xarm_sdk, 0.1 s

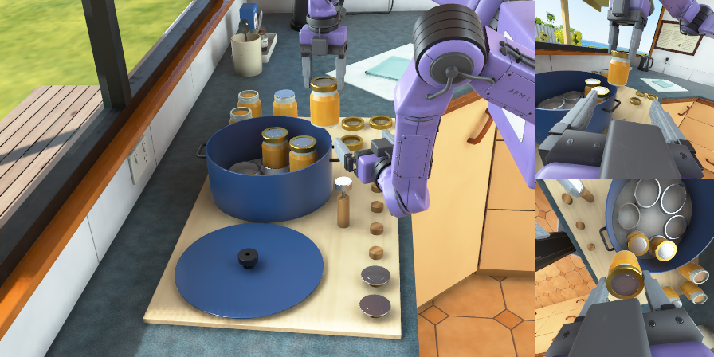R 485 -176 256, 0 0 -100, 97 -22 0, 61. L 409 -22 186, 32 -95 0, -95 -32 0, 94. Base. Camera 481 1163 817, 9 -85 -51, -100 -7 -6
right.set_servo_cartesian([484.6, -175.8, 256.3, 179.9, 0.1, 77.0])
right.set_gripper_position(556)
left.set_servo_cartesian([408.8, -22.3, 186.5, -166.4, -89.9, -85.1])
left.set_gripper_position(849)
base.move(0.0, 0.0, 0.0)

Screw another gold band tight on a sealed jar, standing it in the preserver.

right.set_servo_cartesian([453.8, -127.1, 255.1, 179.9, 0.1, 115.1])
right.set_gripper_position(458)
left.set_servo_cartesian([408.5, -22.2, 186.4, -155.3, -89.9, -96.2])
